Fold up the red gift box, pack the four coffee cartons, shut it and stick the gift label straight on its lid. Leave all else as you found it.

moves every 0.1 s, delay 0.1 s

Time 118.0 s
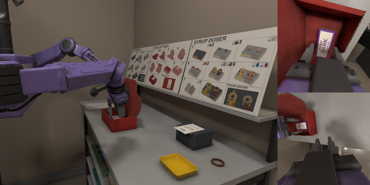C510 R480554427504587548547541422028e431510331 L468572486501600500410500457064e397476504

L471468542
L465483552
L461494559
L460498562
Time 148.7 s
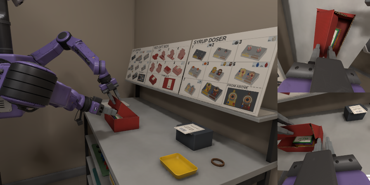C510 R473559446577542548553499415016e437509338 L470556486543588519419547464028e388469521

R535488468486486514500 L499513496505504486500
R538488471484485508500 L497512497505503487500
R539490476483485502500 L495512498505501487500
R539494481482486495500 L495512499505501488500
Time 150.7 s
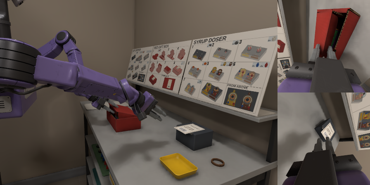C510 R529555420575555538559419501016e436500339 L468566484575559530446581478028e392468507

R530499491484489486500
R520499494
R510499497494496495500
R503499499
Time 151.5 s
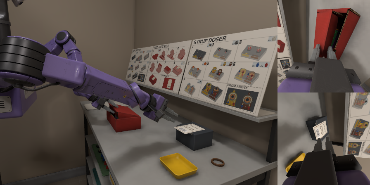C510 R538555418578550538545413522019e438499342 L468566484575559530445581478028e392468508

R504537502 L503501499492498520500
R508537504 L500499498490499522500
R514529507 L496498496490500522500
R518518510 L494497496490500522500e498507527
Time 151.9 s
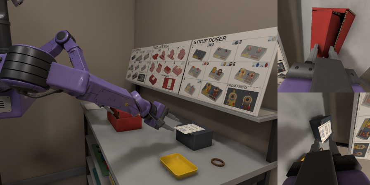C510 R540565418578550538545414522034e442505345 L468567484561575526431566471041e390468513

R522508512 L494499497490500522500
R522504512 L496501498490500523500
R517502509 L497503499490500523500
L498504499490500523500
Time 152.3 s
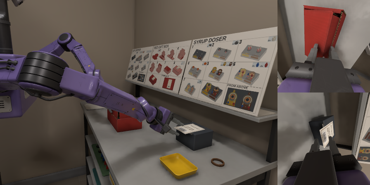C510 R547569422578550538545413522034e446506353 L467566483540590517417544465041e391472520

L498507499490500523500
L498509499490500523500
L499511500490500522500
L500512500491500520500
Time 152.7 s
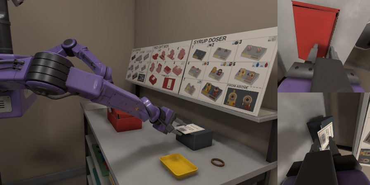C510 R548569422578550538545413522034e446506354 L466568483516598507409517461040e395481524

L500513500493500514500
L500512500
hold
L500505501500500501500
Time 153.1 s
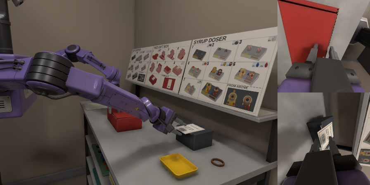C510 R548569422578550538545413522034e446506354 L466571483501600499408500461040e398487523

hold
hold
hold
hold
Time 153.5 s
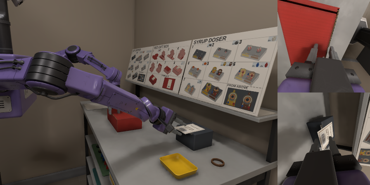C510 R548569422578550538545413522034e446506354 L466572483500600499408500461040e398487523

R500500501500500499466 L500493501
L500484501e497495502
R501498501 L500476500e495491503
R501497500 L500474500
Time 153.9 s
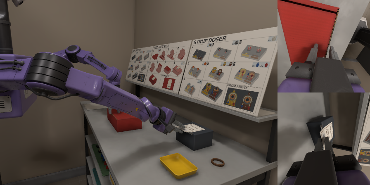C510 R549567423578548539544413521000e446507353 L466569483500600499408500461040e397486524

R500501500499499502500 L500482500
R501499500 L501490500
hold
L500499500
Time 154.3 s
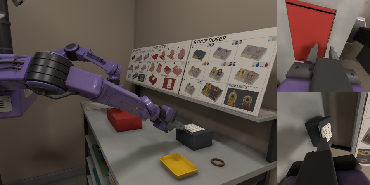C510 R549567423578550539545413522000e446505354 L466564483500600500408500461040e396484524

R500499501500500500500
hold
hold
R500500500
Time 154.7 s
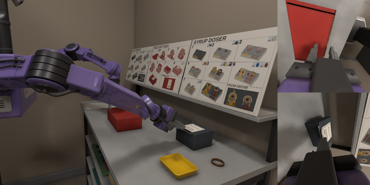C510 R549567423578550538545413522000e446505354 L466563483500600500408500461040e396484524

R498497499 L506497501500500499460
R494493497 L516493504501500497500
R489486494 L527488506502500495500
R484479491 L532485507503500493500
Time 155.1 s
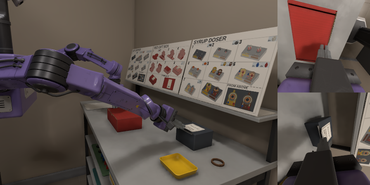C510 R548566423578550538545413522000e445504352 L469562483502600500408501461000e397484522

R482471491 L535483507504500492500
R482464492 L536483507504500492500
R477464502500500499500 L536483508503500492500
R469470515501500498500 L536484508503500492500
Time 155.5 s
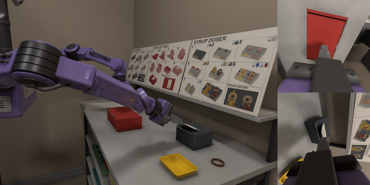C510 R543557420578550539544413522000e441498346 L480557486509599504408510461000e400486516

R460481530502501496500 L529486507
R454490540502501495500 L519491504502500496500
R451497544503501494500
R450499546503501494500
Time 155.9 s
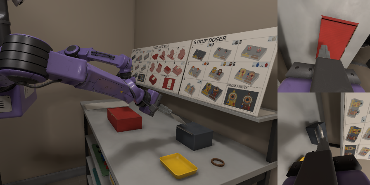C510 R530551428580546538541411520000e439499343 L489553487515599506409516461000e402488512

R449500546503501494500
R449500546503501494500
R449501546503501493500
R450501546503501493500
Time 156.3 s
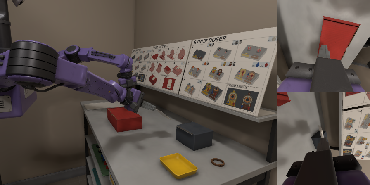C510 R514551443583539539536408517000e443501348 L489553487516599506409517461000e402488512

R450501546503501493500e518510535
R449501546503501494500 Le500502502
R449501546503501494500
R449501545503501494500
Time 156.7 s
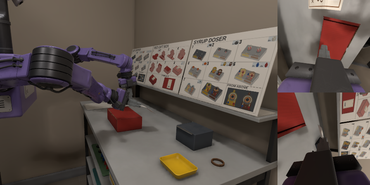C510 R498551458586532539529405514000e449504360 L489553487516599506409517461000e402489512

R449501545503501494500
R449502545503502494500
R453505542503502494500
R461513537503501495500e503528549
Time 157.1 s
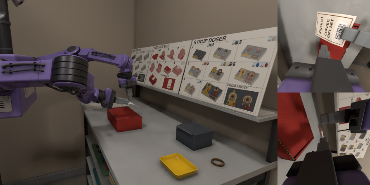C510 R482552472589525538523403510000e453509378 L489553487516599506409517461000e402489512

R473515526
R485512515501500498500
hold
hold
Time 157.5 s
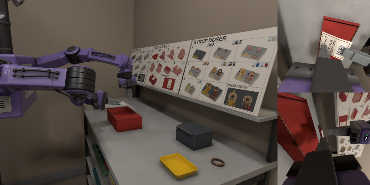C510 R474556481590521538520402508000e453515387 L489553488516599506409517461000e402489512

R499500500
hold
R500501500
R501506500
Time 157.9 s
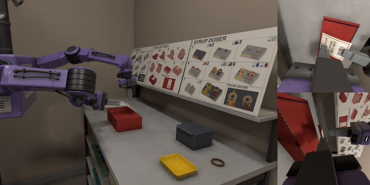C510 R473556481590521538519402508000e453515387 L489553487516599506409517461000e402489512

R502512499500499500500
R501517498
R498518498 L500501500
R495518498 L501506500
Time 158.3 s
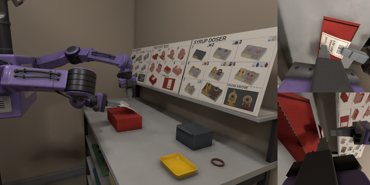C510 R474559481590521538519402508000e453517387 L489553487516599506409517461000e402489512

R494517498 L501512500
R494516497 L501516499
R494514497 L501518499
L502520499
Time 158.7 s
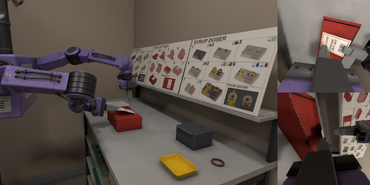C510 R472565480590521539519402508000e453520388 L489557487516599506409517461000e402491512

R497505499 L501522499
L501525499
L501527500
R500500500 L500525500
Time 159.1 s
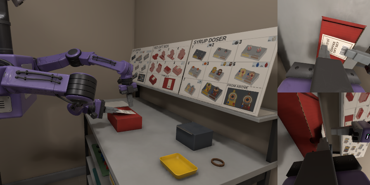C510 R471567479590521539519402508000e452520388 L490564487516599506409517461000e404494511

L500520500
L500515500
L500512500
L500508500
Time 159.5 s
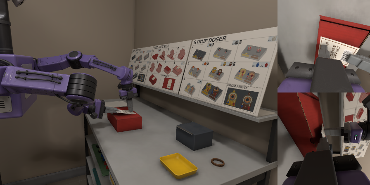C510 R471567479590521539519402508000e452520388 L490570487516599506409517462000e404497511

hold
hold
hold
R500500500500500500514
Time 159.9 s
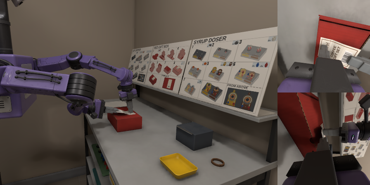C510 R471567479590521539519402508000e452520388 L490571487516599506409517461000e404497511

R500500500500500500513
hold
hold
hold
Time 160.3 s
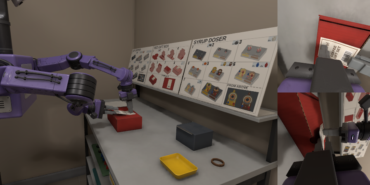C510 R471567479590521539519402508013e453520388 L490571487516599506409517461000e404497511

hold
R496499498
R488498494
R483495486500500501500
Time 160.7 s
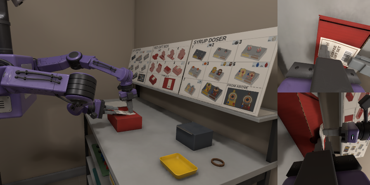C510 R470566479590521539519402508013e452521388 L490571487516599506409517461000e404497511

R486492476499500503500e500500478
R497489464498500505500e500490462 L500499500
R510487453497500507500 L499492499
R521486445496500509500 L494488497e495490508
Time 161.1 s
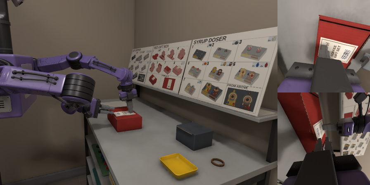C510 R467563469589525539523403510013e453518378 L490571487516599506409517462000e404497511

R526485441495500510500 L486487494
R527484440495501511500e477467424 L478493491
R526483441495501511500e468476423 L475498489
R522486451496501509500e468486435 L478503491
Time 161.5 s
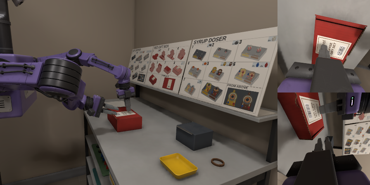C510 R476559450585537537534407515013e447507354 L484568485516598507409517461000e402491515

R514491469e478492460 L486508494
L493511497500500500500
R502499497 L498513499
L499512501
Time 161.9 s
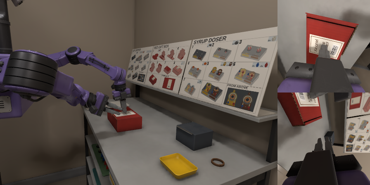C510 R479556442583542536539409517013e441505344 L481571483516598507409517461000e401490516

R500500500500500500500
R500500499
hold
hold
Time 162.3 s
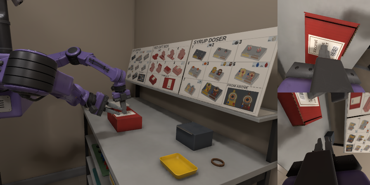C510 R479556442583542536539409517013e441505344 L481572483517598507410518461000e401490516

hold
L500499500
L499491500
L494487498
L486487494
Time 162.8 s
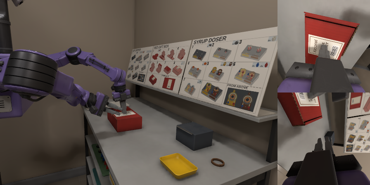C510 R479557442583542536539409517013e441505344 L481570483516598507409518461000e401489517

L478492491
L475498489
L479504491
L487509494
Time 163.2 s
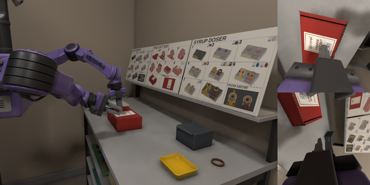C510 R479556442583542536539409517013e441505344 L474568480517598507410518461000e398483518

L494512498e501505503
L498513499
L499511500
hold
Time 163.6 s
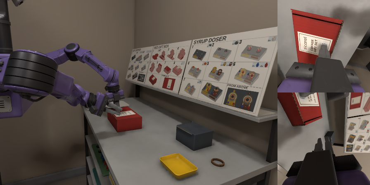C510 R479556442583542536539409517013e441505344 L472572480516598507409518461000e399485519

hold
hold
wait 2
L500498500
L500486500
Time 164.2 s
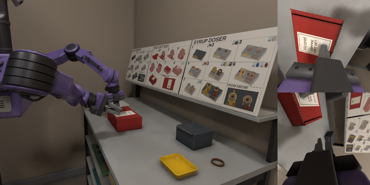C510 R479556442583542536539409517013e441505344 L472572480516598507410518461000e399485519

L500480500
L500482500
L499490500
hold
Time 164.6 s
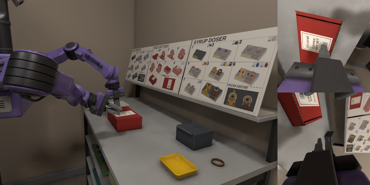C510 R479556442583542536539409517013e441505344 L472567479516598507409518461000e398482519

hold
hold
R500500500500500500540 L499483501500500500540
R499500500500500500540 L498467503500500499540
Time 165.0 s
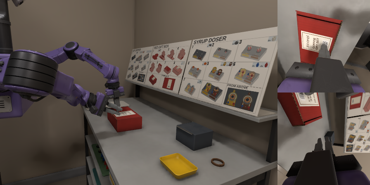C510 R479556442583542536539409517028e441505344 L472566480516598507409517461004e397482519

R499500500500500500540 L492457515501500498540e482477515
R499500500500500500527 L484460529501500496540e474475526
L477470544502500495537e466475537
L472479553503500494500e460477542
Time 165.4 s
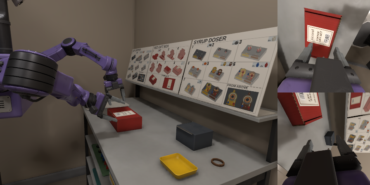C510 R479557442583542536539409517080e441506344 L469553487520598508410521462081e390474526

R500499501 L469484557503500494500e456481543
L468487558503500493500e453486543
L468487559503500493500e450490542
L470488556503499493500e451494538
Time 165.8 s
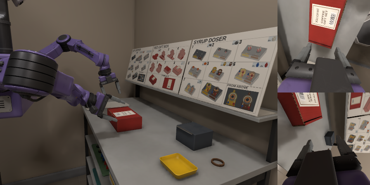C510 R479556442583542536539409517080e441505344 L459548505528596511412530462081e375469540

L478492541e464498527
L487496523502499498500
hold
hold
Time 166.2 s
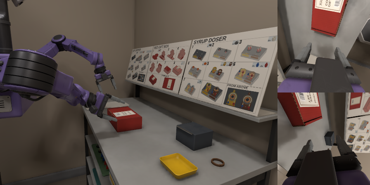C510 R479556443583542536539409517080e441505344 L453546516532594513414534462081e366468546

hold
hold
hold
hold
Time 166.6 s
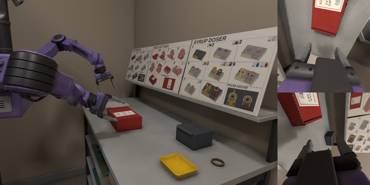C510 R479556442583542536539409517080e441505344 L453546516531594513414534462081e366468546

hold
hold
hold
hold
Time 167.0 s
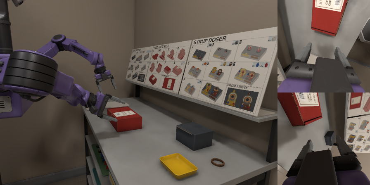C510 R479556442583542536539409517080e441505344 L453546516531594513414534462081e366468546

hold
hold
hold
hold
